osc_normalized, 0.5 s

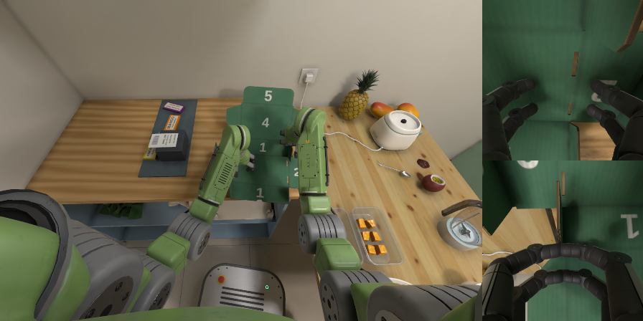R 651 -127 92, 47 2 -88, -4 100 0, 0, tips 18 -6 130, 18 3 130, -18 5 130, -18 -5 130. L 547 82 18, 24 1 -97, -4 100 0, 67, tips 18 42 143, 18 -41 142, -18 -41 143, -18 41 143. Base. Head 8 56. Camera 97 9 719, 56 8 -83, 14 -99 0

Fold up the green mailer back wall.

[-0.256, -0.010, -0.061, 0.012, -0.127, 0.001, 1.00, 0.000, 0.000, 0.000, 0.000, 0.000, 0.000, 0.000, 0.000, 0.000, 0.000, 0.000, 0.000, -0.005, 0.000, 0.003, 0.000, 0.000, 0.000, -0.01, 0.001, -0.008, 0.005, 0.000, 0.000, 0.000, 0.000, 0.000, 0.000, 0.000, 0.000, 0.000, 0.000, 0.000, 0.000, 0.000, 0.000]
